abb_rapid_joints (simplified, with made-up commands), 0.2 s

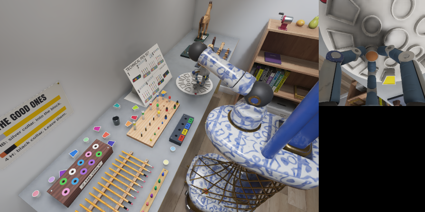R joints 9 73 -63 95 74 63 -30, 385 -377 33, 1 0 -100, 41 -91 0, 25, tips 0 -21 147, 18 10 147, -17 10 146. Torso joints 579. Base. Camera 178 704 822, 33 -63 -70, -88 -47 2
MoveAbsJ [9.0,73.2,-63.3,94.7,73.9,63.3,-30.3], v10, fine, tool0;
g_MoveTo 25.4;
Set_thumb [0.0,-21.3,146.5];
Set_index [18.1,10.4,146.6];
Set_middle [-17.3,9.8,145.9];
Set_torso [579.2];
Set_base [0.0,0.0,0.0];

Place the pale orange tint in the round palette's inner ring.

g_MoveTo 31.0;
Set_thumb [0.0,-23.1,146.1];
Set_index [19.8,11.7,146.1];
Set_middle [-20.7,11.8,146.4];
Set_base [-0.1,0.0,0.0];
